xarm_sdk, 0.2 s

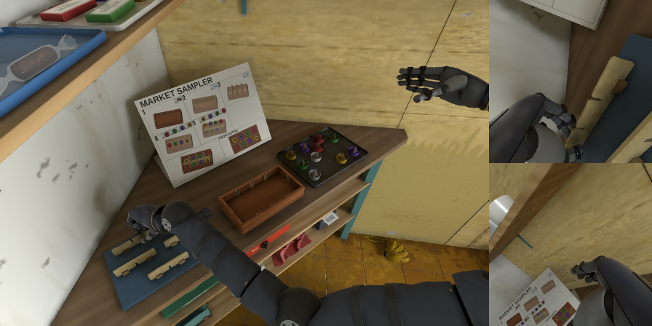R 490 18 368, 52 84 -19, 85 -53 0, 96, tips 15 -12 123, 21 106 124, 4 106 125, -13 107 122, -28 104 102. L 602 714 32, 0 56 -83, -99 -14 -9, 16, tips 15 -32 125, 24 -62 126, 6 -62 125, -10 -40 66, -22 -39 60. Camera 125 591 693, 65 -26 -71, -41 -91 -3
right.set_servo_cartesian([489.6, 18.4, 367.7, -178.7, -78.9, 57.0])
right.set_gripper_position(850)
right.move_thumb(15.0, -12.0, 123.1)
right.move_index(21.1, 105.6, 124.2)
right.move_middle(4.0, 106.3, 125.3)
right.move_ring(-12.5, 106.7, 121.6)
right.move_little(-28.1, 104.4, 102.2)
left.set_servo_cartesian([602.0, 714.3, 32.5, -173.8, 33.2, -78.6])
left.set_gripper_position(138)
left.move_thumb(15.1, -31.7, 124.6)
left.move_index(23.7, -62.4, 125.6)
left.move_middle(6.1, -62.2, 125.1)
left.move_ring(-9.8, -40.0, 66.0)
left.move_little(-21.7, -39.2, 59.6)

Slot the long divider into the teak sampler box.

right.set_servo_cartesian([489.5, 18.3, 367.8, -178.8, -78.9, 57.1])
left.set_servo_cartesian([602.1, 714.2, 32.9, -173.7, 33.2, -78.6])
left.set_gripper_position(66)
left.move_thumb(15.1, -37.7, 124.6)
left.move_index(23.6, -56.4, 125.6)
left.move_middle(6.1, -57.2, 125.1)
left.move_ring(-9.8, -40.0, 65.8)
left.move_little(-21.5, -39.2, 59.6)
